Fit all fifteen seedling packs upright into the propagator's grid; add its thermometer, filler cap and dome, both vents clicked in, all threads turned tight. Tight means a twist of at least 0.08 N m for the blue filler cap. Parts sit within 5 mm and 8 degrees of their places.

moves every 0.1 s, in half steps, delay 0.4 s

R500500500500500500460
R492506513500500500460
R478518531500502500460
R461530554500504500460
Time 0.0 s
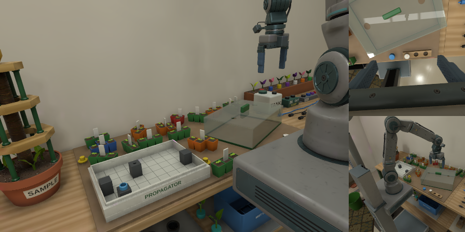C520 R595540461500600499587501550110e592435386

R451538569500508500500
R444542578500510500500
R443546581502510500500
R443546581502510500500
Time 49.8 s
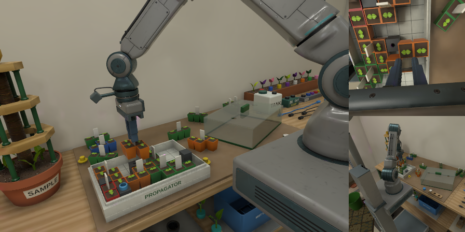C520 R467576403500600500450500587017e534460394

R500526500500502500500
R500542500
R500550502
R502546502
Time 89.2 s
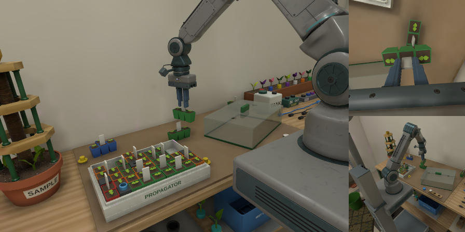C520 R507570459500600500430500572019e566458419

R462512400498516500500
R467522408500514500500
R474532431500508500500
R484536458500504500500
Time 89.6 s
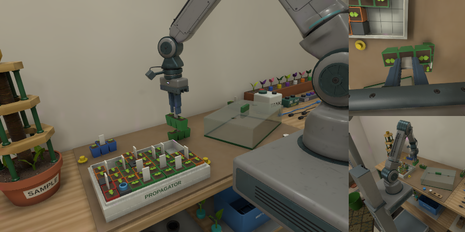C520 R500569438500600501442500581019e560453409

R494526485
R499510496
hold
hold
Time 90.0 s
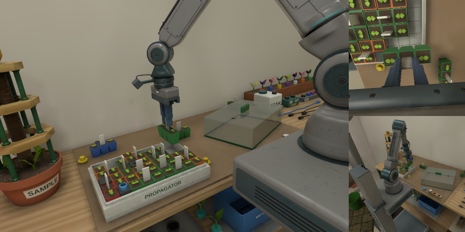C520 R493573419501600500450500587019e553452402

R498512500
R498526502
R498544502500502500500
R500552500
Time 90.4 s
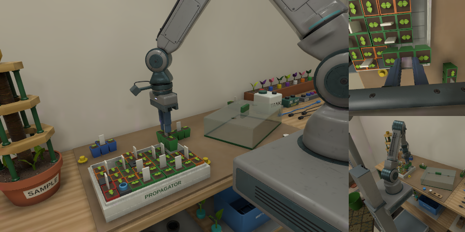C520 R492576417501600500451500587019e550453402

R500546498
R500532500
R500516502
hold
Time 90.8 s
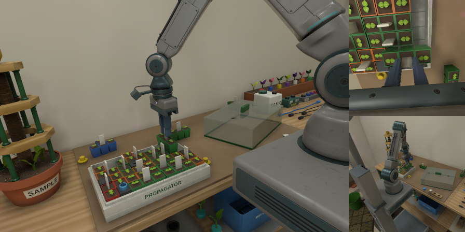C520 R492581418500600500451500587019e548456404

R502504500
hold
R502504500500500500512
hold
